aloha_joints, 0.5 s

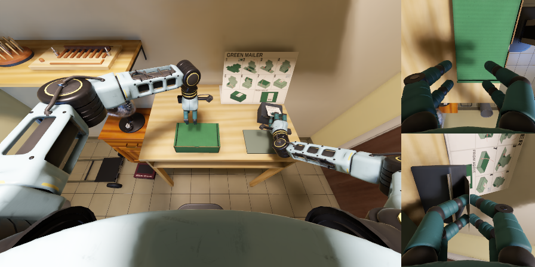R joints 51 62 -99 90 -41 -56 134, 581 -403 966, 95 -25 -21, 20 -5 98, 0, tips 19 -3 130, 19 7 131, -19 6 130, -19 -4 128. L joints 85 16 -96 74 87 -81 58, 524 42 1032, 0 0 -100, -100 1 0, 50, tips 18 33 131, 19 -33 131, -19 -33 131, -19 33 131. Torso joints 838. Base. Head 0 58. Camera 123 -2 1524, 53 0 -85, 0 -100 0
[1.486, 0.276, -1.682, 1.289, 1.526, -1.420, 1.011, 0.45, 0.018, 0.033, 0.131, 0.019, -0.033, 0.131, -0.019, -0.033, 0.131, -0.019, 0.033, 0.131, 0.887, 1.084, -1.734, 1.579, -0.709, -0.973, 2.332, 0.00, 0.019, -0.003, 0.130, 0.019, 0.007, 0.131, -0.019, 0.006, 0.130, -0.019, -0.004, 0.128, 0.838, 0.000, 0.000, 0.000, 0.001, 1.011]

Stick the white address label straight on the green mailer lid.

[1.486, 0.276, -1.682, 1.288, 1.526, -1.420, 1.011, 0.44, 0.018, 0.033, 0.131, 0.019, -0.032, 0.131, -0.019, -0.033, 0.131, -0.019, 0.033, 0.131, 0.911, 1.168, -1.714, 1.712, -0.668, -0.984, 2.256, 0.00, 0.019, 0.015, 0.119, 0.019, -0.022, 0.111, -0.019, -0.021, 0.112, -0.019, 0.017, 0.114, 0.838, 0.000, 0.000, 0.000, 0.001, 1.011]
